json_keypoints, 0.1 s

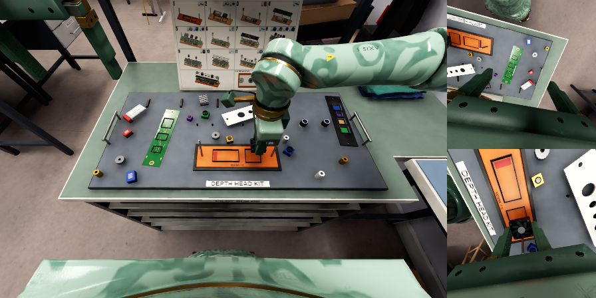R 424 -93 76, 0 -1 -100, 100 -1 0, 39. L 414 228 294, 0 0 -100, 0 100 0, 110. Base. Head 0 58. Camera 171 0 453, 53 0 -85, 0 -100 0
{"right": {"points": [424.4, -91.9, 196.1, 395.0, -92.6, 76.1, 453.8, -93.0, 76.1]}, "left": {"points": [414.4, 228.0, 414.1, 414.2, 292.9, 294.1, 414.4, 162.9, 294.2]}, "base": [0.0, 0.0, 0.000], "head": [0.000, 1.013]}

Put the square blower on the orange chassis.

{"right": {"points": [416.9, -85.6, 176.6, 392.4, -85.6, 56.6, 441.3, -86.0, 56.6]}, "left": {"points": [413.8, 227.8, 414.5, 413.8, 292.7, 294.5, 413.9, 162.7, 294.5]}, "head": [-0.002, 1.010]}
